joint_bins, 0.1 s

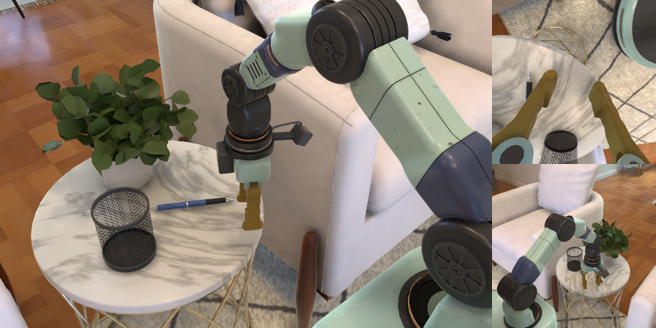R joints 1 46 90 0 44 -60, 400 -4 526, 0 0 -100, -86 50 0, 45. Torso joints 375. Camera -52 358 1104, 60 -47 -65, -62 -78 -1

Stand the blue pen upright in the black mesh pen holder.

128 140 104 128 140 128 116 128
